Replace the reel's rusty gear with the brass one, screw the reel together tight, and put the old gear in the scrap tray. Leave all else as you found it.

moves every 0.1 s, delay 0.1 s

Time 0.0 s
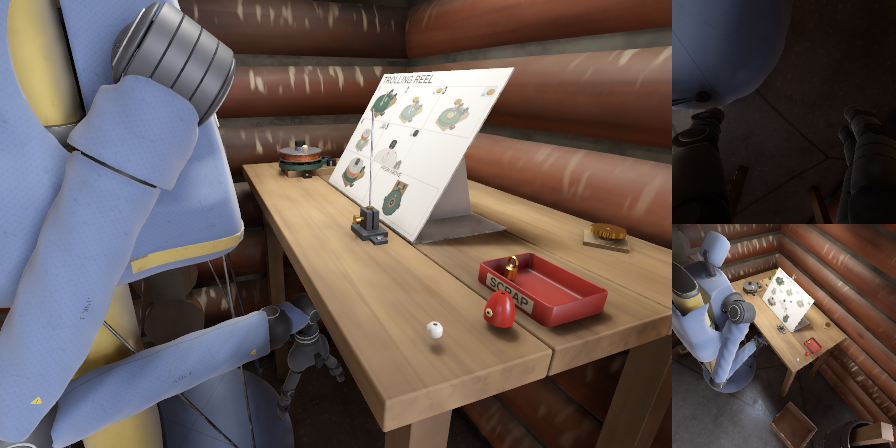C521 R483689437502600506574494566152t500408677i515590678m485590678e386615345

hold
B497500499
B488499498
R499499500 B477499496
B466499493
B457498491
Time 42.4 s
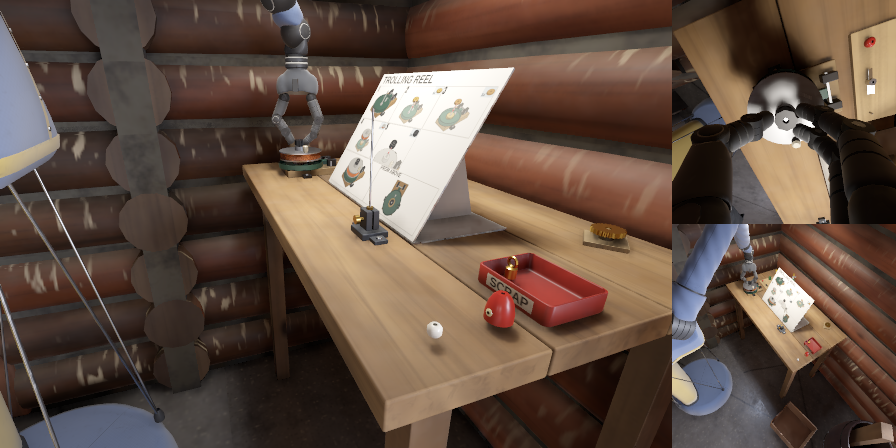C521 R474536515500600500600500498028t500474676i515525677m485524677e448372433

hold
R499499500500504500500t500499500m500499500
R499499500500522500500m500499500e519511492
R499499500500542500500
R500499500500552500500
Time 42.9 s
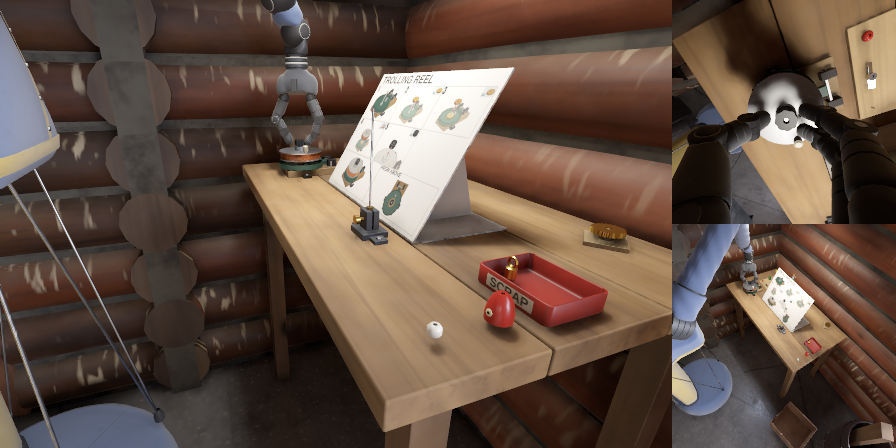C521 R474536515500600500597500475036t500470676i515528678m485529678e454375430

R500499500499555500500
R499499500499555500500
R499499501499553499500e522519491
R499499501500553499500
R499499500500553500500
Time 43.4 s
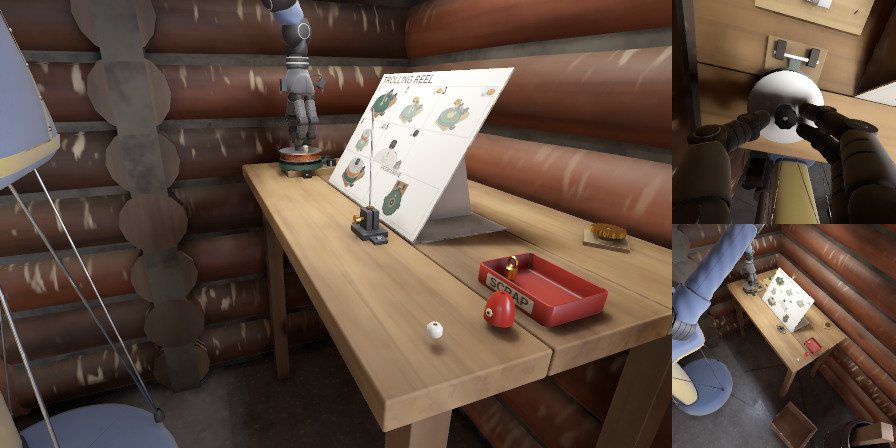C521 R474536515500600500531500405036t500470676i515528678m485528678e468384423

R500499500499553500500e520522492
R500499500499553500500
R499499500499552499500
R499499500499552499500e516522494
R499499500500552500500
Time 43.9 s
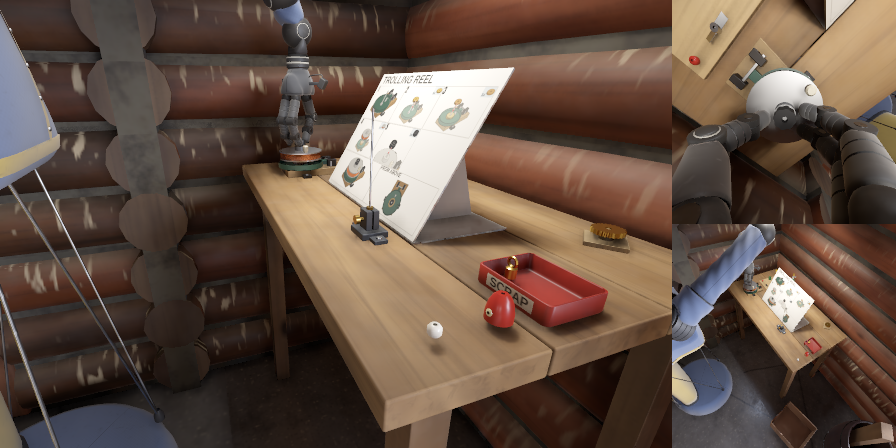C521 R474536515500600500444500417036t500470676i515528678m485528678e477394418

R499500500500552500500e514523495
R500500499499551500500
R498499500499550500500
R498499500500550500500e512522496
R499499500499550499500
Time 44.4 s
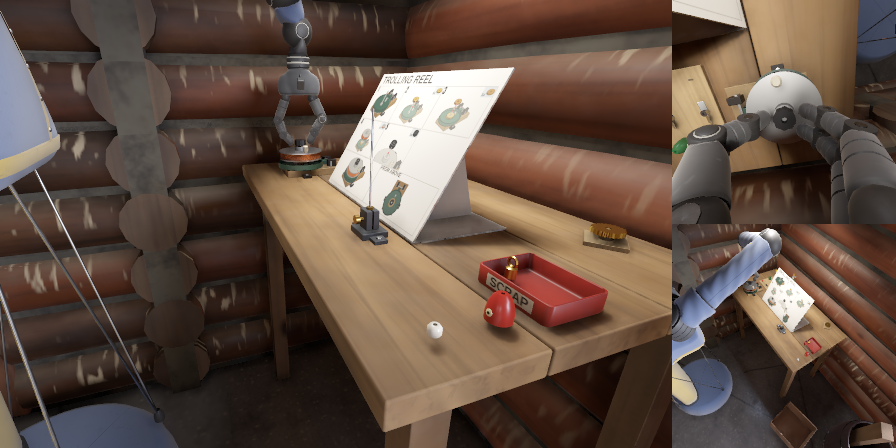C521 R475536514500600500400500508036t500470676i515528678m485528678e486407414

R498499500499550500500
R498500500500551500500e509521497
R499500499500551500500
R498499500499550500500
R498499500499550500500
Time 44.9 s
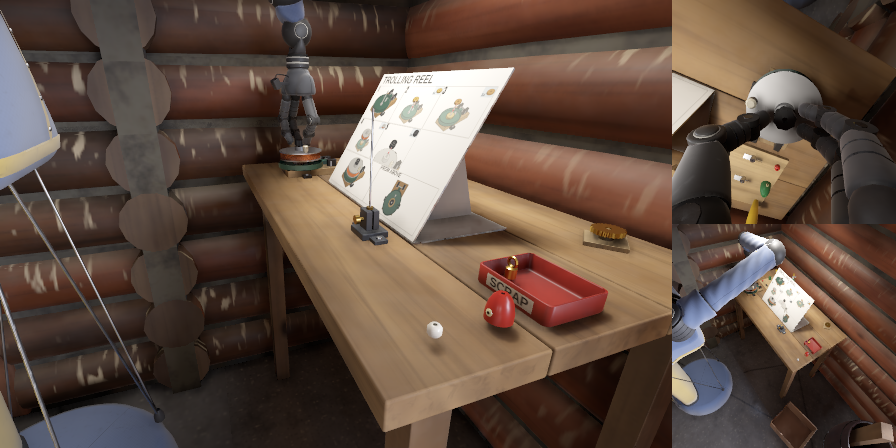C521 R474536514500600500441500581036t500470676i515528678m485528678e490415412

R497500500499550500500e505518500
R498500500500549499500
R498499501500548499500
R498499501500548500500e504518500
R499499500500546500500
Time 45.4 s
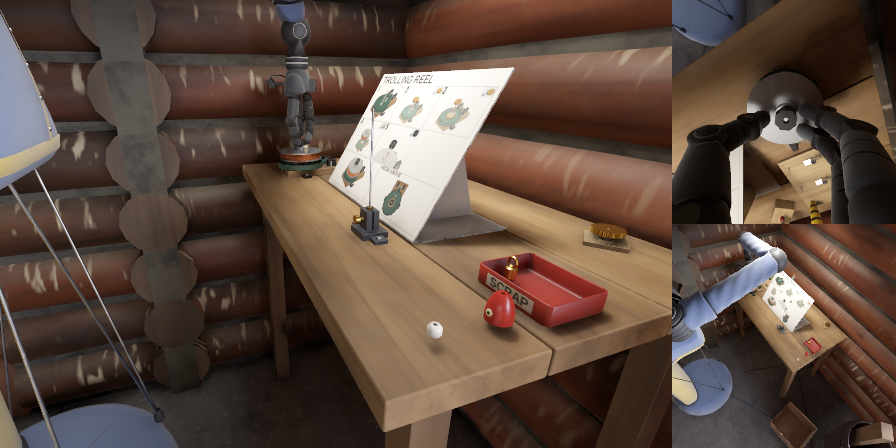C521 R474536514500600500537500593036t500470676i515528678m485528678e494427411

R499499500500530500500
R499499500500512500500
R498499501
hold
hold
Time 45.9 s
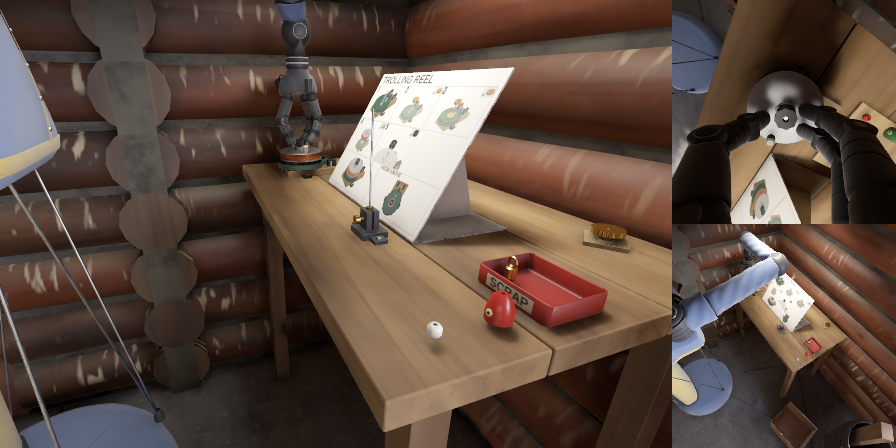C521 R474536514500600500568500573036t500470676i515528678m485528678e495430410

hold
Rt500507500i500493500m500492500
Rt500504500i500499500m500498500
Rt500510497i500492498m500492498
Rt500504500i500495500m500494500
Rt500503501i500496500m500496500
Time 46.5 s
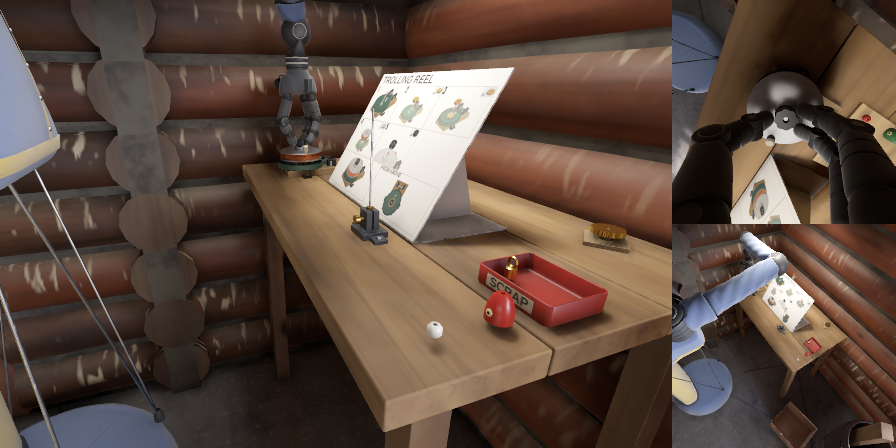C521 R474536514500600500568500573026t500476676i515524678m485524678e495430410

Rt500499500i500501500m500500501
Rt500511496i500492497m500492497
Rt500522490i500484494m500484493
Rt500527487i500479492m500479491
hold
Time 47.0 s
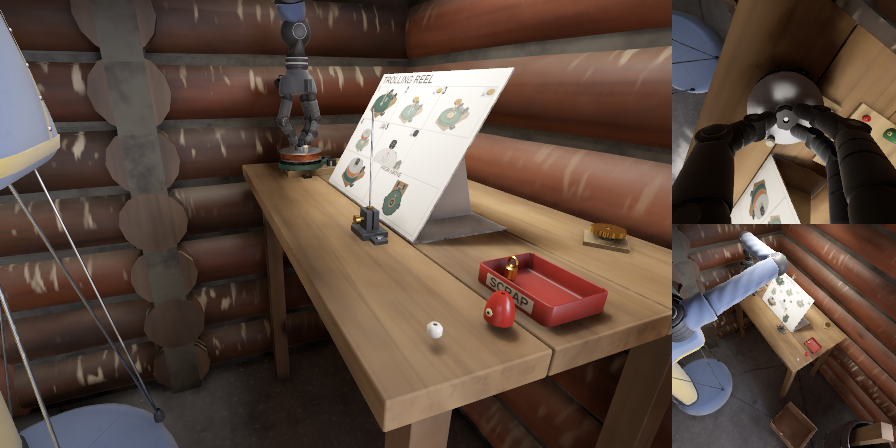C521 R474536514500600500568500573018t500479675i515520677m485519677e495430410

R499498501500491500500t500526488i500480493m500479492e495485504
R499498500500473500500e491470505
R499498500500459500500
R500498501500452500500i500480492
R499498501500450500500e493483504
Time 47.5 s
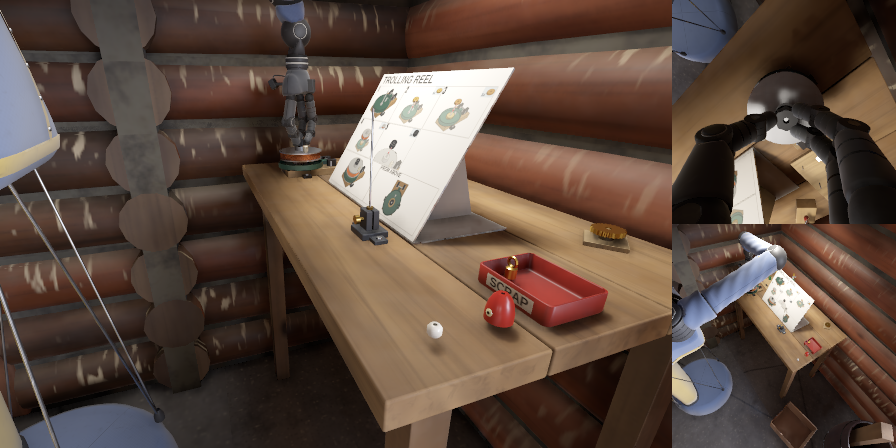C521 R474536514500600500531500595017t500480675i515519677m485519677e492421411

R499498501500449500500
R499498501500449500500e490480507
R498498501500451500500
R498498501500454499500
R498498501500456499500e495493504
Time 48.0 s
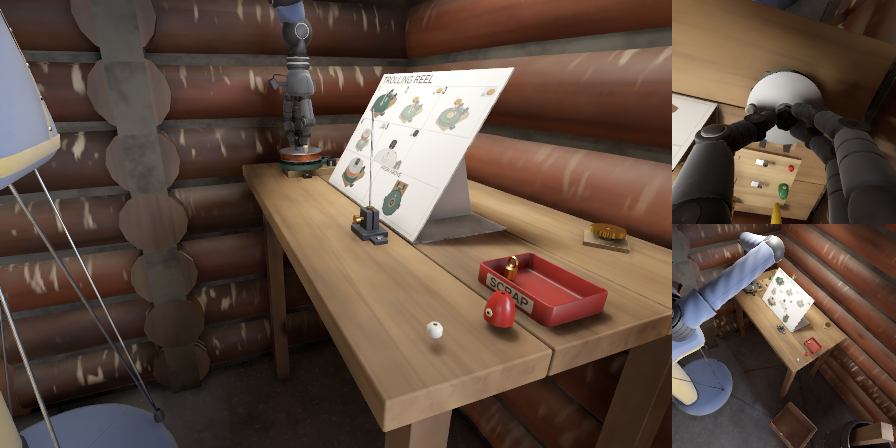C521 R475536514500600500442500581017t500479675i515519677m485519677e488410413

R498498501500454500500
R498498501500451500500
R497498501500450500500e488481508
R497498501500450500500
R497498501500449500500
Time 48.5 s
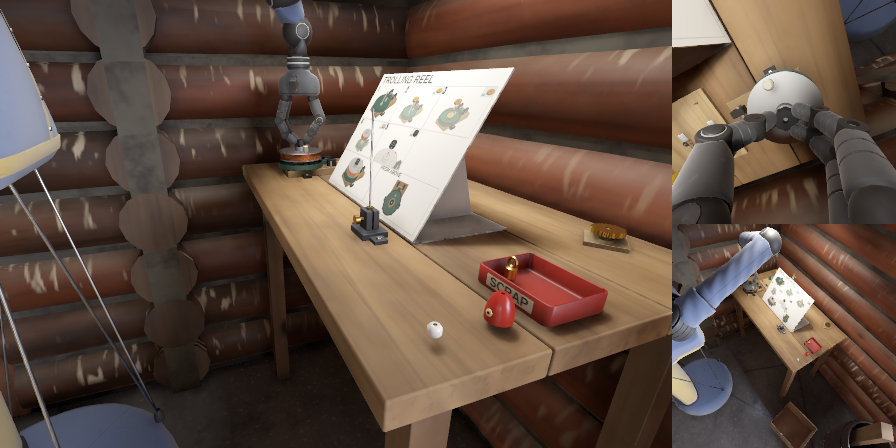C521 R475536514500600500400500506017t500479675i515519677m485518677e484403415

R497498501500447500500e484481509
R496498501500447500500
R496498500500447500500e482480510
R496498500500447500500e482480510
R496498500500447500500e481481511
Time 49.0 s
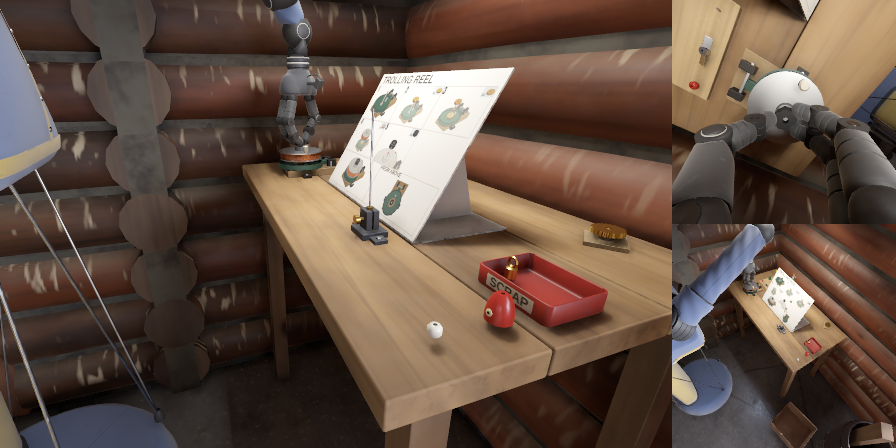C521 R475536515500600500440500420017t500479675i515519677m485518677e475391420

R497498500500447500500e481483511
R497498499500447501500
R497498499501447501500e479484512
R497498499501446500500
R497498499500444500500
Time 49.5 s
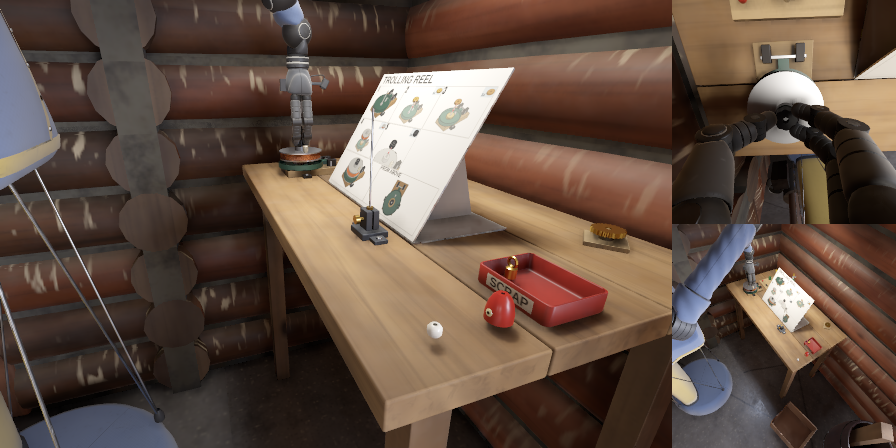C521 R474536515500600500544500410017t500479675i515519677m485518677e460378427

R497498499500444500500
R498498499500446500500
R498498499501451501500e477491514
R498498499500455501500e487496509
R499498499500468500500e500502502
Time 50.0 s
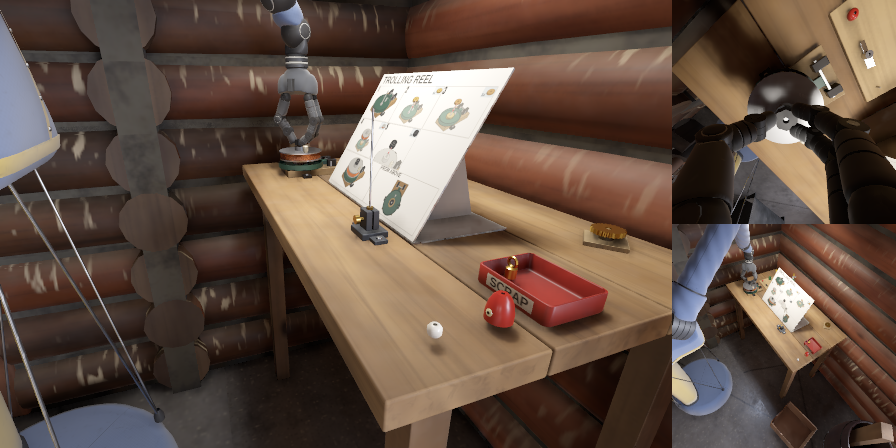C521 R474535515500600500597500477017t500479675i515519677m485519677e449372433

R499498500500486500500
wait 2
Rt500519492i500487495m500485494
Rt500506498i500496499m500496499
Rt500499500i500501500m500501500
Rt500498500i500502500m500502500
R499499500t500497500i500503500m500503500
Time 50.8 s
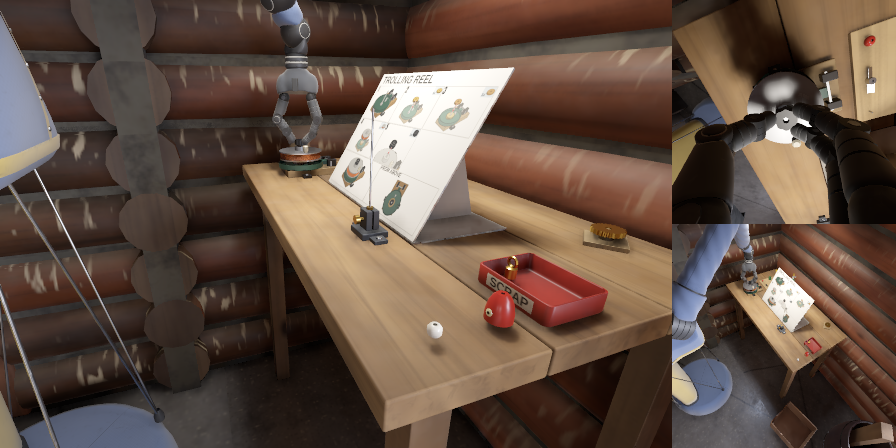C521 R474535515500600500600500497021t500478676i515521678m485521678e448372433

Rt500496500i500504500m500505500
Rt500494500i500506500m500508500
Rm500506500
Rm500503500
Rt500499501
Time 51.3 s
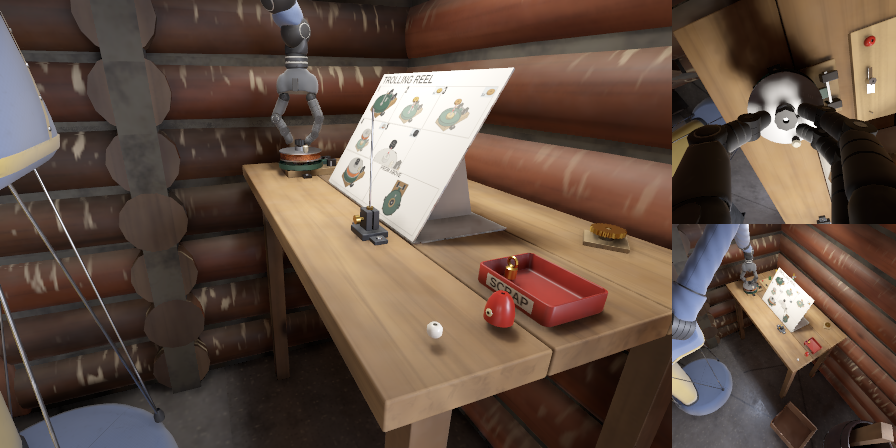C521 R474535515500600500600500497035t500471676i515527678m485528678e449372433

R499499500500505500500e511506496
R498499501501524500500e539521481
R499499500500543500500e560538470
R501499499500552500500e551540475
R501499499500553500500
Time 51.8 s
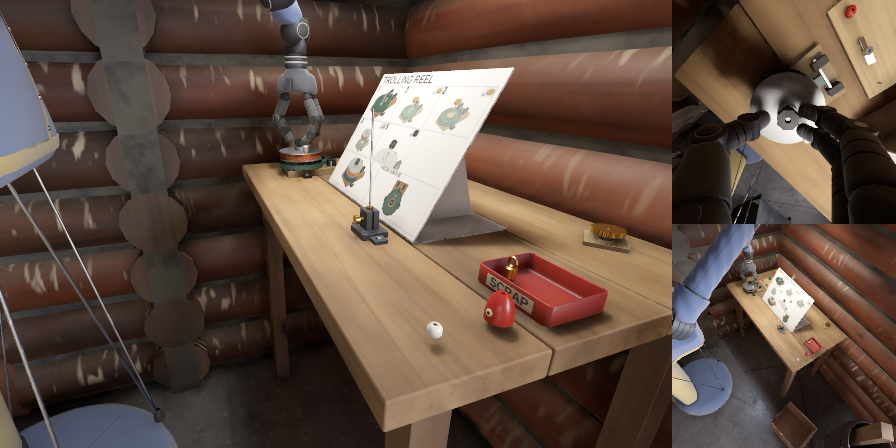C521 R474535515499600500589501455036t500470677i515528678m485529678e463380426

R498499500499553499500
R498499501499553499500
R498500501499553500500
R500499501499553500500
R501499500499553500500e514522496
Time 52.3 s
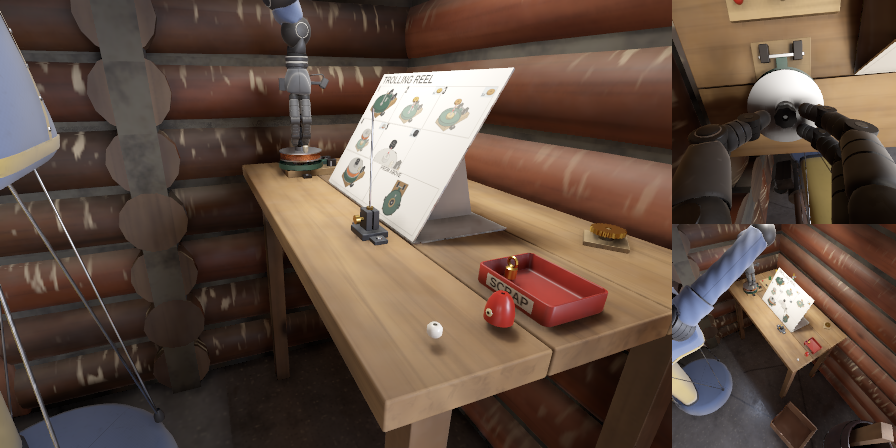C521 R474535515500600500501500400036t500470677i515528678m485529678e479396417

R499500500500552499500
R499499500500552499500
R498499500499551500500
R499499500499549500500e510520498
R499500500500546500500e507515499
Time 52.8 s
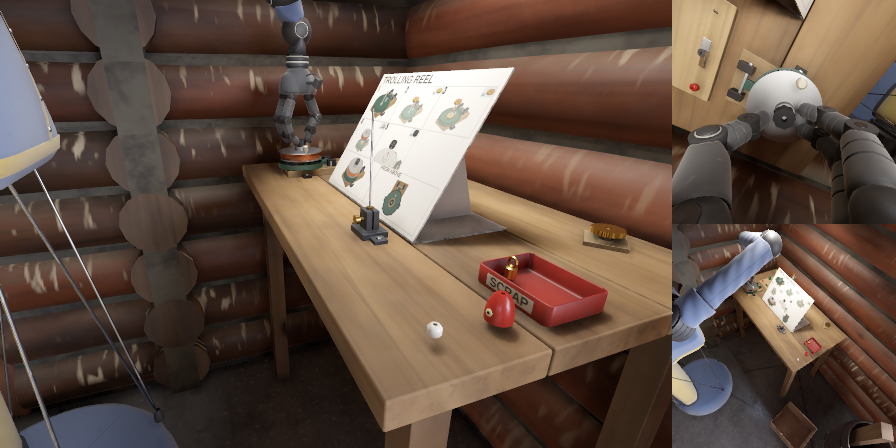C521 R474535515500600500424500435036t500470677i515528678m485529678e485405414

R499499500500544500500e504511501
R499499500499545500500
R499499500499548500500
R499500500500550500500e508521498
R499500500500551500500
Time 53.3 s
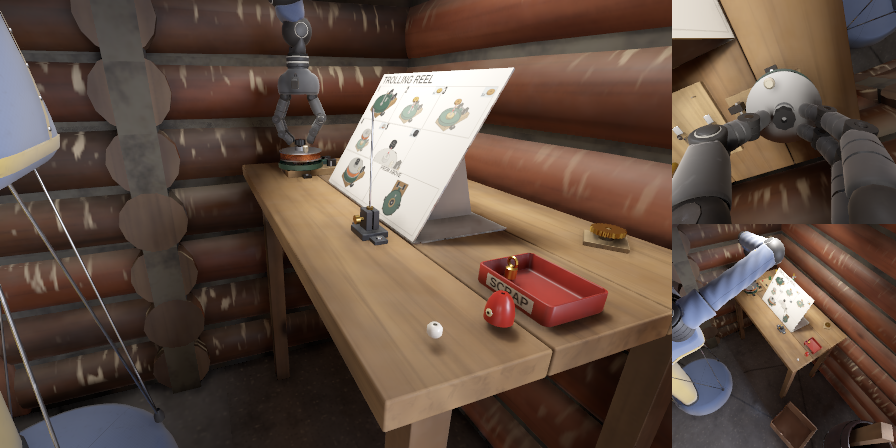C521 R475535514500600500401500517036t500470677i515528678m485529678e489413413

R498499499499551500500
R498499499499550500500e506520500
R498499500499550499500
R498499500500549499500
R498500500500549500500e504517500
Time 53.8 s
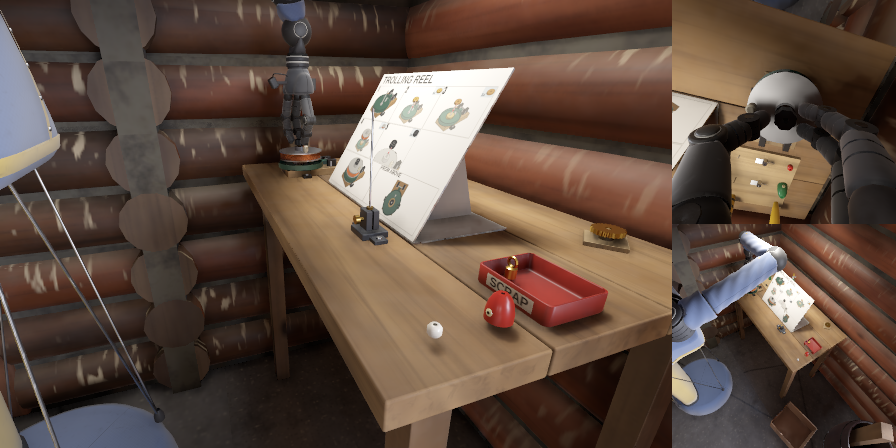C521 R474536514500600500457500590036t500470677i515528678m485529678e493423411

R499499500500548500500
R498499501500548500500
R498499501500547500500e501510502
R498500500499545500500e498497503
R498498500499540500500e498495502
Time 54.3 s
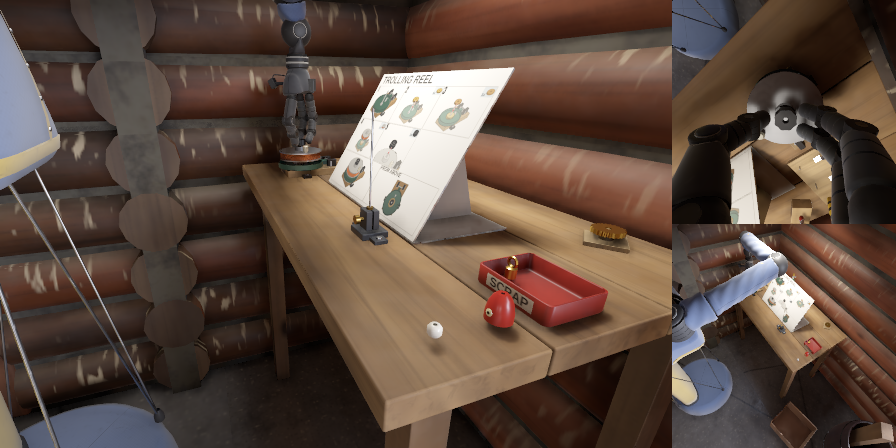C521 R474536514500600500550500586036t500470677i515528678m485529678e494429411

R498499501500524500500
R499500500500508500500
R500499500500501500500
hold
hold
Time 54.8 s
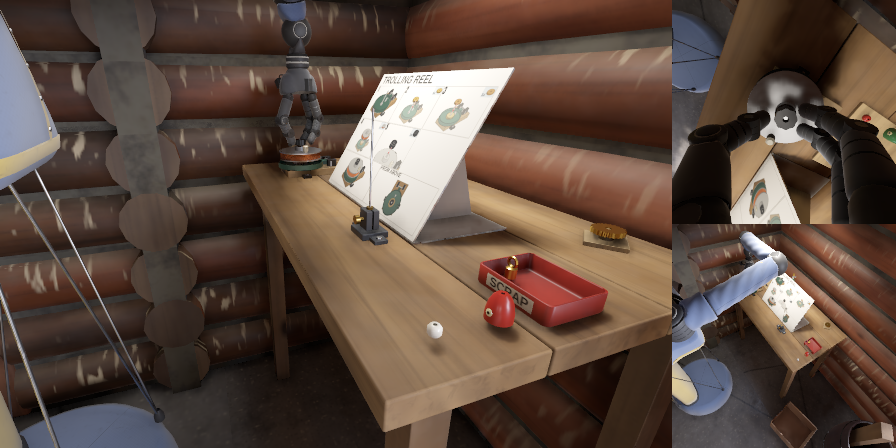C521 R474536514500600500568500573036t500470677i515528678m485529678e494429410

hold
Rt500509500i500493501m500491500
Rt500511500i500489501m500488500
Rt500503499i500498500m500498500
Rt500511496i500492497m500492497
Rt500522490i500485493m500485493
Rt500529486i500479491m500479491
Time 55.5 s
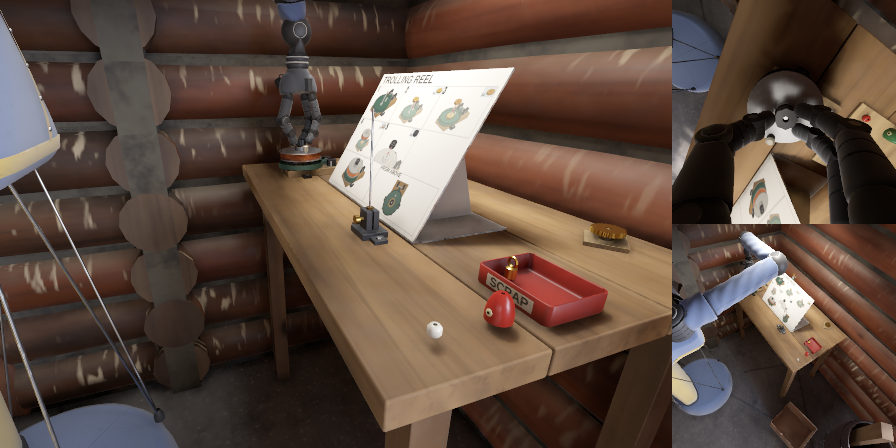C521 R474536514500600500568500574020t500479676i515521678m485520677e494429410

R498498501500490500500e496486502
R499498501500471500500i500479492m500480493e492473504
R499498501500458499500
R499497501500452500500m500481493e493481503
R498498501500450500500
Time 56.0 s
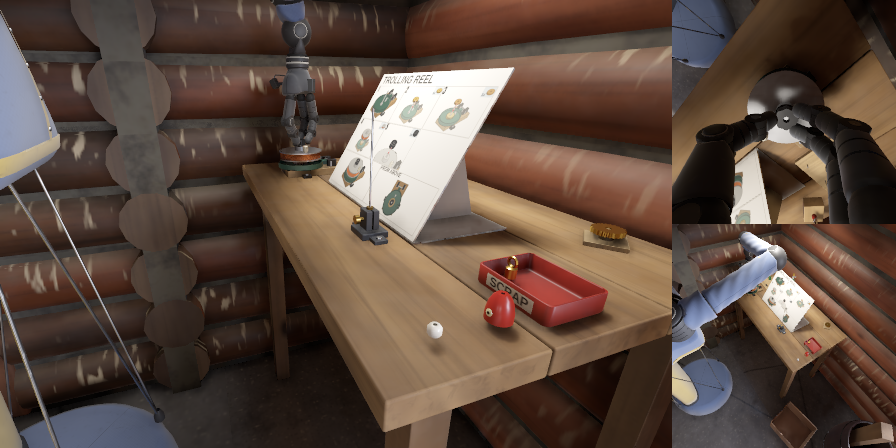C521 R474536514500600500537500593017t500480675i515520677m485519677e492421411

R498498501500449500500e493482503
R498497501500449500500
R497497501500452500500e492484505
R497497501500455500500
R497497501500456500500
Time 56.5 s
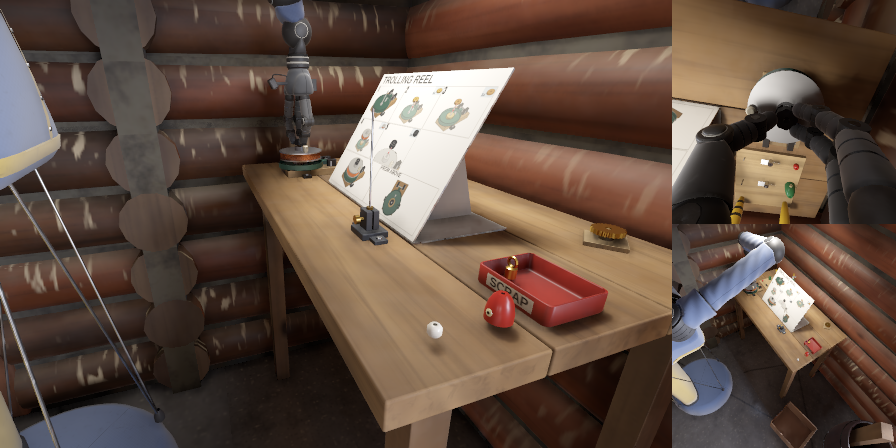C521 R475536514500600500448500585017t500480675i515520677m485519677e488411413

R497497501500453500500
R497497501500450500500
R496497500500450500500
R496497500500450500500
R496497500500448500500e486481508
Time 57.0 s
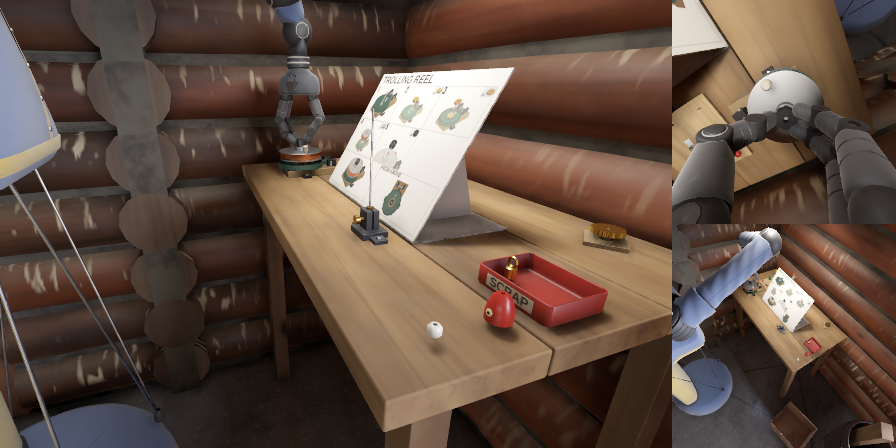C521 R475536515500600500400500504017t500480676i515520677m485518677e482400416

R496497500500447500500e484479509
R496497499500447500500e483480510
R497497499500447500500e483481510
R497497499500447500500
R497497499500447500500
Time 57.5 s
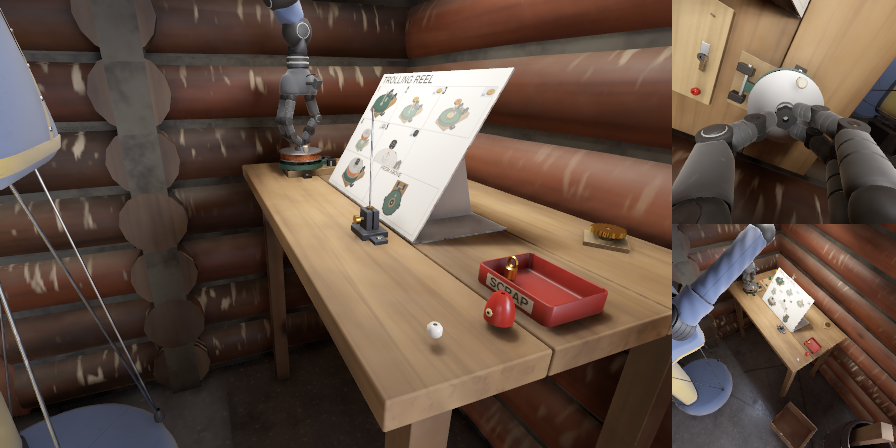C521 R475535515500600500434500425017t500479676i515520677m485518677e475391419

R498497499500447500500e480482511
R498497499500447500500
R498498499500447500500
R499499499500446500500e477484513
R499499499500445500500
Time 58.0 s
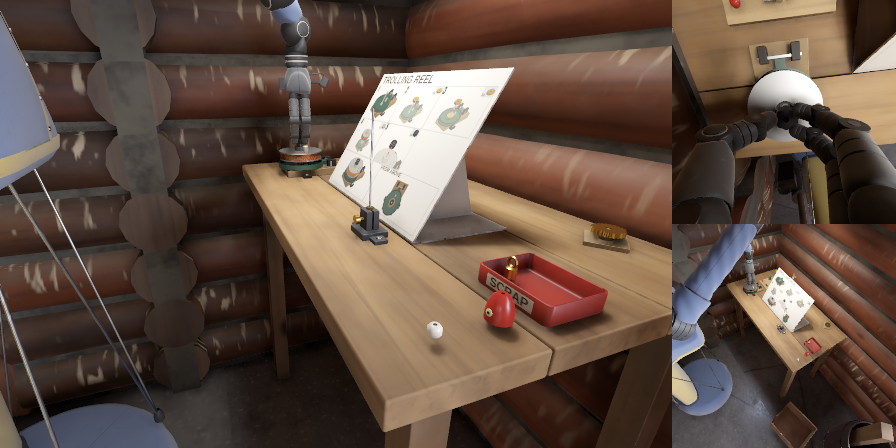C521 R474535515500600500527500404017t500480675i515520677m485518677e463380425

R498498499500445500500
R498498499500446501500e475488514
R499498500500451501500
R499498500501456500500e486496509
R500498500501470500500
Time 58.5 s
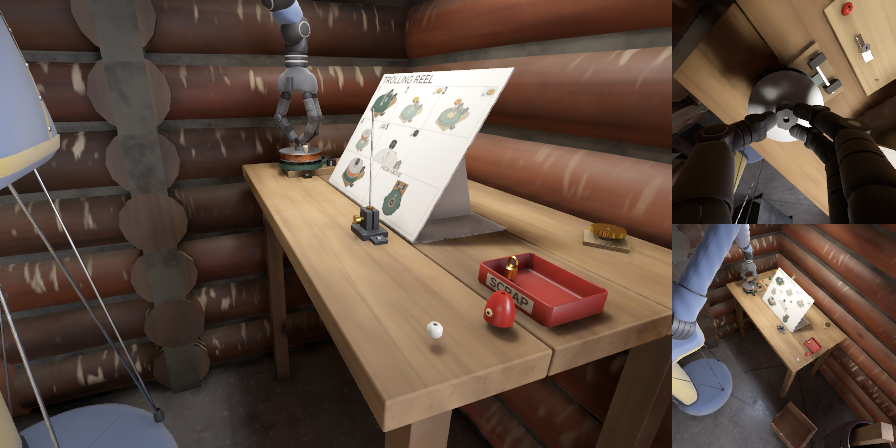C521 R474535515500600499596500471017t500480675i515520677m485518677e449372432

hold
R499499500500498500500
hold
hold
R498491498500502500500e508500493
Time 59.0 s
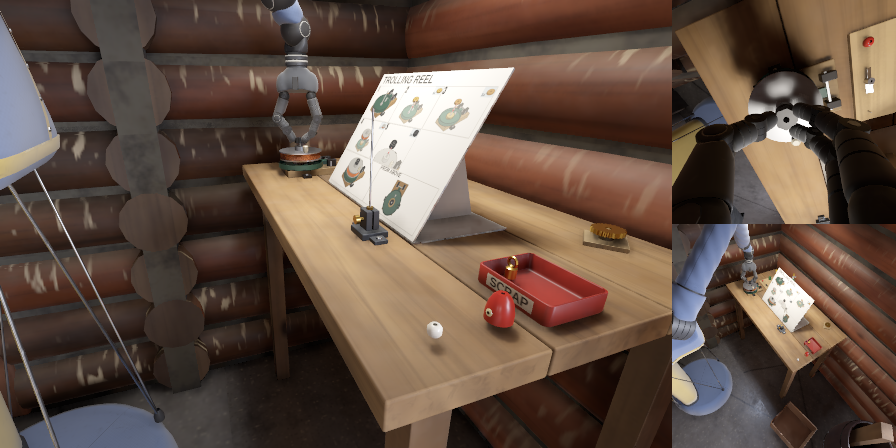C521 R474534515500600500600500498017t500480675i515520677m485518677e447371433

R496481496500503500500e514496483
R492478488500508500500e521495474
R487482480500514500500e529499467
R483490475500517500500e536507465
R482498473499518500500e540516467
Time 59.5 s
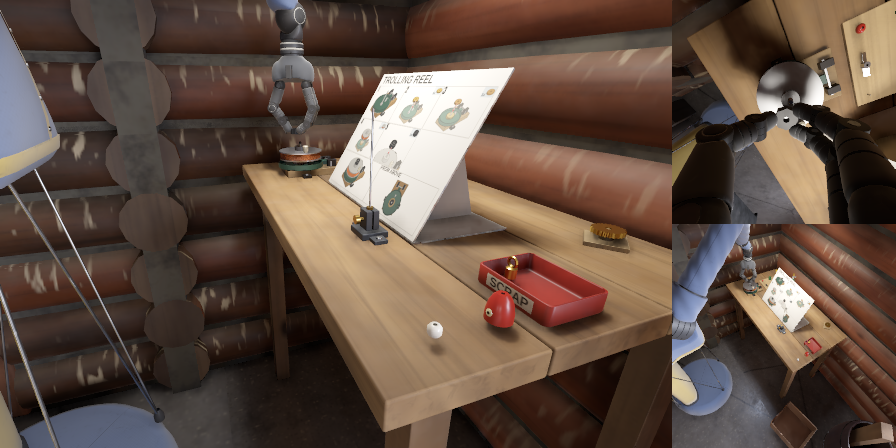C521 R471527510500600500599500486017t500480675i515520677m485518677e455368422

R484507474499518500500t500526488m500481492e534518475
R485515477499518500500
R485521480499517500500
R487525483500517500500
R489528486500518500500
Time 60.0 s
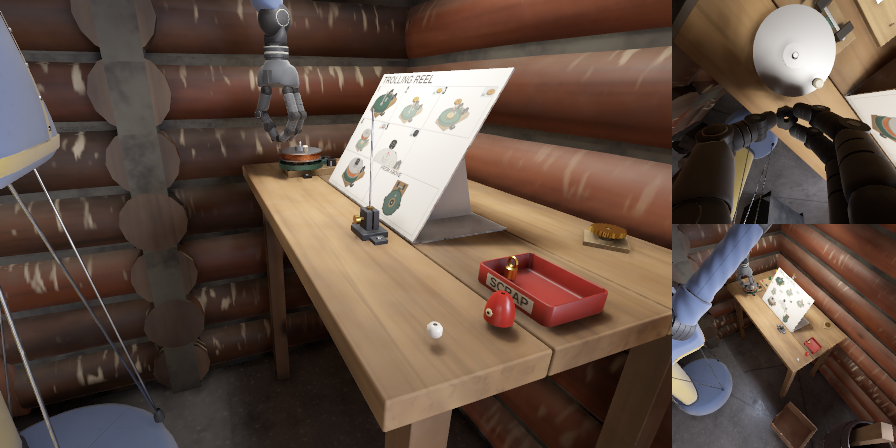C521 R463532496500600500589500454017t500480675i515520677m485518677e470375410

R491530488499518500500
R493531490499516500500
R494531493500513500500
R496525496500508500500e508520506
R497517498
